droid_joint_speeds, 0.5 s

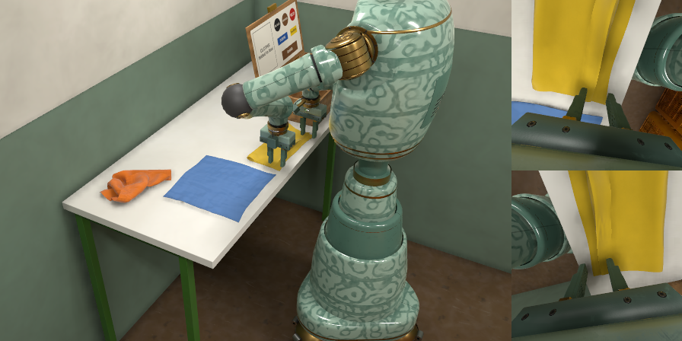R joints 10 20 -48 112 63 -126 10, 280 -104 22, 0 0 -100, 100 -6 0, 36. L joints 69 29 -117 110 74 -76 25, 300 117 22, 1 0 -100, -100 3 -1, 36. Torso joints 420. Base. Camera -387 1530 1075, 39 -72 -57, -88 -48 0

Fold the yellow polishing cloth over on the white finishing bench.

[0.11, -0.06, 0.08, 0.04, 0.29, -0.34, 0.18, 0.68, 0.15, 0.02, 0.06, 0.03, 0.23, -0.06, -0.07, 0.67, 0.000, 0.000, 0.000, 0.000]
